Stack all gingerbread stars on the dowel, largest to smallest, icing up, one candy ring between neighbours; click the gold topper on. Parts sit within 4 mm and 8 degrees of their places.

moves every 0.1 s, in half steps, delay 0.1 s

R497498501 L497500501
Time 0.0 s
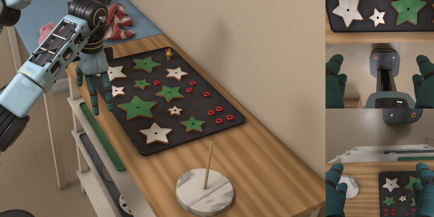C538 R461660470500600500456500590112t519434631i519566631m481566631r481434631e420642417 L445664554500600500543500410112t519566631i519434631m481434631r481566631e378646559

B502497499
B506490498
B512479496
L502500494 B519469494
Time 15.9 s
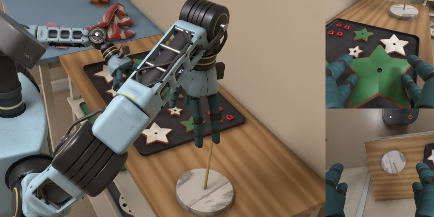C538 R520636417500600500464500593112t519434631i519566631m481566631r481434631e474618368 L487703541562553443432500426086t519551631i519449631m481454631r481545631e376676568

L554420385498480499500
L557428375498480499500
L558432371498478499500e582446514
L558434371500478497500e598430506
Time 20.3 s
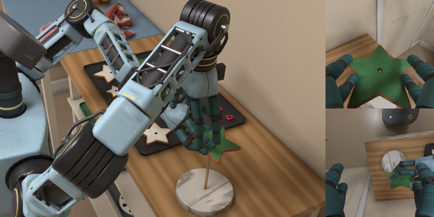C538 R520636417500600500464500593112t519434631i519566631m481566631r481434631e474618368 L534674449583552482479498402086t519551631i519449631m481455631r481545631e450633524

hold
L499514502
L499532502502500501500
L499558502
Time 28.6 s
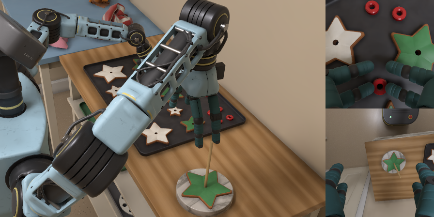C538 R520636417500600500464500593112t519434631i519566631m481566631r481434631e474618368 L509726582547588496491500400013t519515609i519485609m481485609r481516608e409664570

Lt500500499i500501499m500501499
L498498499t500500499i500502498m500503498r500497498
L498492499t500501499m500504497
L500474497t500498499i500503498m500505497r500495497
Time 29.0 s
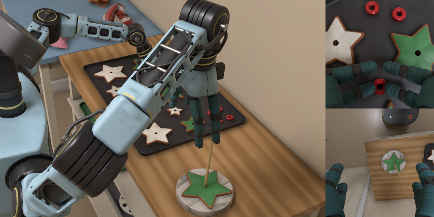C538 R520636417500600500464500593112t519434631i519566631m481566631r481434631e474618368 L509726582547588496491500400008t519512608i519489608m481486609r481515609e409664570

L500454493i500503499m500506497
L507434465t500497499i500503499m500506497r500494497
L514422435500502500500i500503499m500507497r500493497
L523424400i500502499m500507496r500493496e517464490
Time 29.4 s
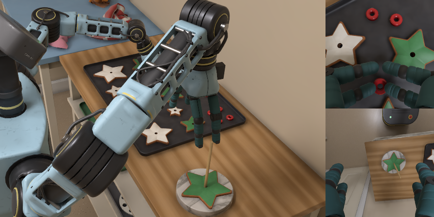C538 R520636417500600500464500593112t519434631i519566631m481566631r481434631e474618368 L510720581547588496491500400003t519510607i519492606m481487609r481515609e408663570

L529432379e525460487
L531442366500504500500e535458484
L532446361e543458480
L531446360e548458476
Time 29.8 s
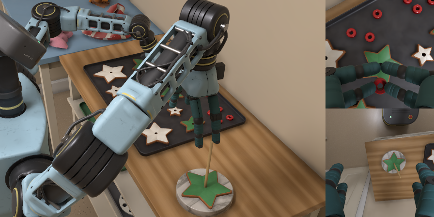C538 R520636417500600500464500593112t519434631i519566631m481566631r481434631e474618368 L514709564547588496490501400000t519509607i519493606m481487609r481515609e411657568

L531448360500504500500e555456471
L531448360498504499500e559456465
L531450360497506500500e561454459
L532448359
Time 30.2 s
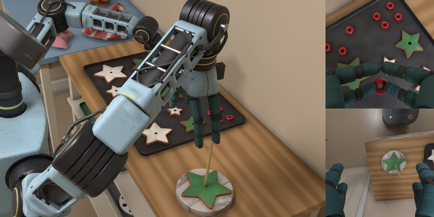C538 R520636417500600500464500593112t519434631i519566631m481566631r481434631e474618368 L519701543547588495489501401000t519509607i519493606m481487609r481515609e419650564

L532448359500504500500
L531448360500504500500
L532448361
L531448360498506499500
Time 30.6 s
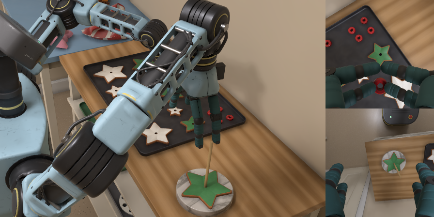C538 R520636417500600500464500593112t519434631i519566631m481566631r481434631e474618368 L525693520546588494487501401000t519509607i519493606m481487609r481515609e429643556

L532448361e566464420
L531448360498506499500
L531448360
L531448360498504499500
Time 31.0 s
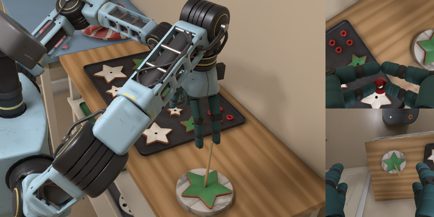C538 R520636417500600500464500593112t519434631i519566631m481566631r481434631e474618368 L530685499546589493484500401000t519509607i519493606m481487609r481515609e440637544

L531448360500504497500
L532452359500504497500
L532456359
L533468357500504497500
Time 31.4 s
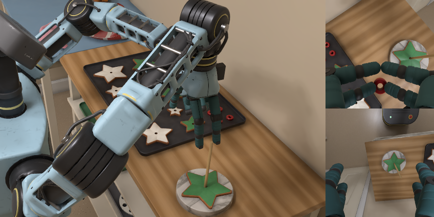C538 R520636417500600500464500593112t519434631i519566631m481566631r481434631e474618368 L535677476546589492482500402000t519509607i519493606m481487609r481515609e449634528

L531480360
L527494378
L522502401500502497500
L513504437
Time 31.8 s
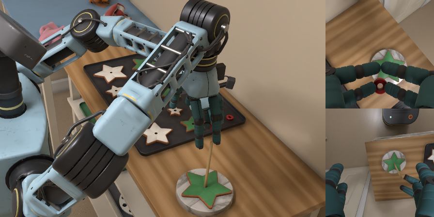C538 R520636417500600500464500593112t519434631i519566631m481566631r481434631e474618368 L541673454545589491481500402000t519509607i519493606m481487609r481515609e456636507

hold
hold
hold
hold
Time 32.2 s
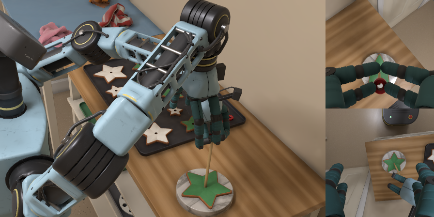C538 R520636417500600500464500593112t519434631i519566631m481566631r481434631e474618368 L543674446546588491480500402000t519509607i519493606m481487609r481515609e458639498

hold
hold
hold
L496498505
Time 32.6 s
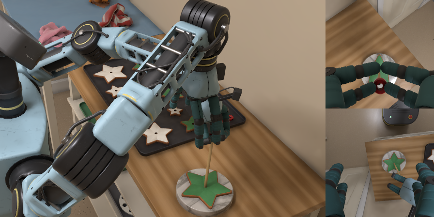C538 R520636417500600500464500593112t519434631i519566631m481566631r481434631e474618368 L543674446546588491480500402000t519509607i519493606m481487609r481515609e458639498

hold
L496498505
hold
hold
hold
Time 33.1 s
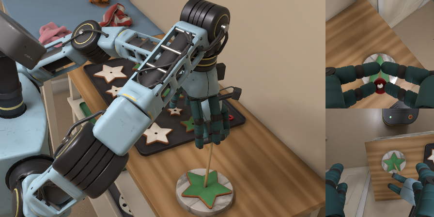C538 R520636417500600500464500593112t519434631i519566631m481566631r481434631e474618368 L543674447546588491480500402000t519509607i519493606m481487609r481515609e458639499

L496502502
L496506502
L495510504499500502500
L496512505
L498514503
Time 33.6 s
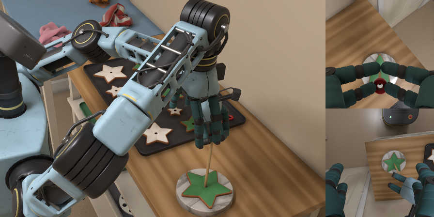C538 R520636417500600500464500593112t519434631i519566631m481566631r481434631e474618368 L542675447546588491480500402000t519509607i519493606m481487609r481515609e458639499

L496514502
L496514502
L496514502e501500498
L496514502
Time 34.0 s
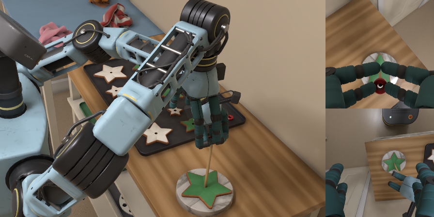C538 R520636417500600500464500593112t519434631i519566631m481566631r481434631e474618368 L542677447546588491480500402000t519509607i519493606m481487609r481515609e458639500

L497514500
L497512500
hold
hold
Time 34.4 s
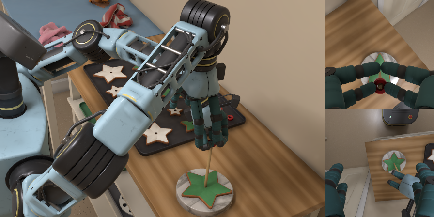C538 R520636417500600500464500593112t519434631i519566631m481566631r481434631e474618368 L543680447546589491480500402000t519509607i519493606m481487609r481515609e458639501

L496500502
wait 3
L496514502499500492500
L496532502499500482500
L495552504496500469500
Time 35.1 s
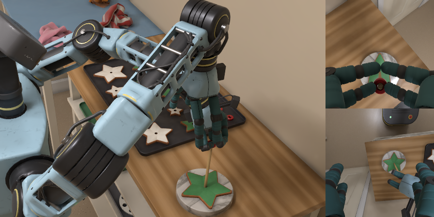C538 R520636417500600500464500593112t519434631i519566631m481566631r481434631e474618368 L542680447546588490480500402000t519509607i519493606m481487609r481515609e458639501

L492566504492500461500
L489574504490500457500
L488580503488502456500
L486584502490502460500
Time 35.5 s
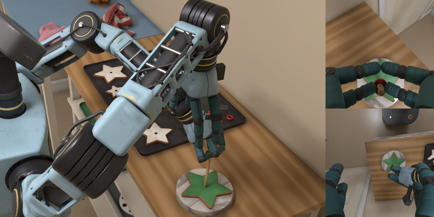C538 R520636417500600500464500593112t519434631i519566631m481566631r481434631e474618368 L543689447562577489481501402000t519509607i519493606m481487609r481515609e456636508

L485590504491504466500e500498493
L486596502494504478500e520530500
L489602502
L494592501
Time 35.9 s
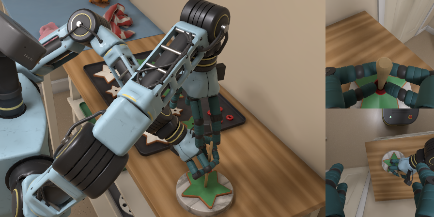C538 R520636417500600500464500593112t519434631i519566631m481566631r481434631e474618368 L542703447576563485480500402000t519509607i519493606m481488609r481515609e455634508

L494574501e531554506
L494546501
hold
L496508502
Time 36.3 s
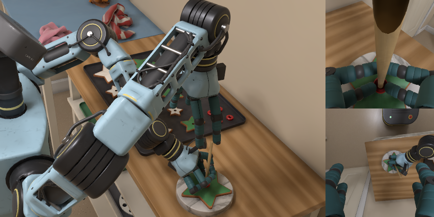C538 R520636417500600500464500593112t519434631i519566631m481566631r481434631e474618368 L541715447577561484480500402000t519509607i519493606m481488609r481515609e460642509

hold
hold
hold
L486480505t500502503i500498503m500504499r500495499
L468462509t500514515i500485516m500491512r500507512
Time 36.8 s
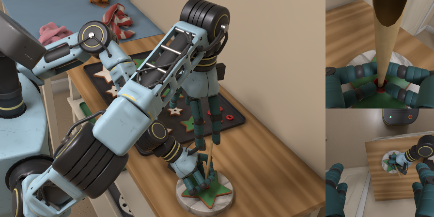C538 R520636417500600500464500593112t519434631i519566631m481566631r481434631e474618368 L541716447577561484480500402000t519509607i519493606m481488609r481515609e460643510

L436450522t500529522i500471523m500476519r500521519
L405452539500500497500t500535519i500462521m500466519r500532519
L395466569500502497500m500472512r500527512e446450582
L401482598t500514503i500481505m500482505r500518505e438462599
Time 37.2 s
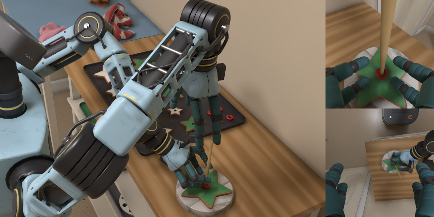C538 R520636417500600500464500593112t519434631i519566631m481566631r481434631e474618368 L534710450578561484479500402048t519534628i519470627m481470626r481531626e456637515

L414494620500504500500e431476614
L424500630500504500500e423490622
L429502634500504500500i500499500e414512633
L430504635498504499500e401544648
